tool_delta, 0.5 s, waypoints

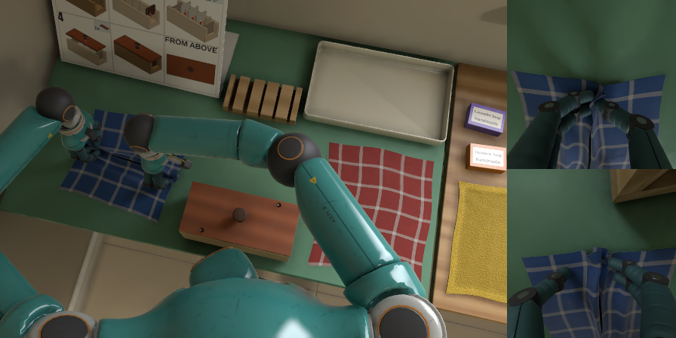R -214 1102 365, 1 100 4, -33 4 -94, 57, tips 0 -39 146, 12 32 147, -12 40 147. L -391 1104 414, -1 100 -1, 34 1 94, 0, tips 0 13 144, 12 -4 145, -12 -5 145. Base. Camera 1121, -1 95 31, 100 1 0

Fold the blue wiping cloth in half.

R501498504493501500504t500498500i500506500m500499500 L500500503500500500504t500502501i500498501m500498501 B500500500
